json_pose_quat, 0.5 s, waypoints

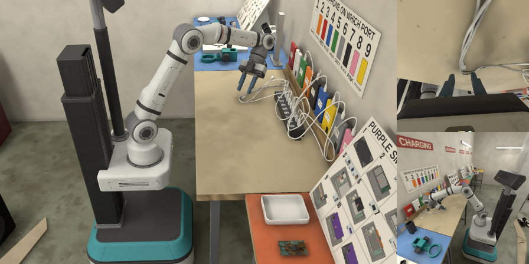R 498 140 39, -40 -53 -75, 81 -59 -2, 37. Base. Camera 280 -1175 772, 1 81 -59, 100 -2 -1
{"arm": {"position": [0.498, 0.140, 0.039], "rotation": [0.154, 0.833, 0.425, -0.321], "gripper": 0.037}, "base": [0.000, 0.000, 0.000]}

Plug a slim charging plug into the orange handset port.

{"arm": {"position": [0.491, 0.135, 0.037]}}
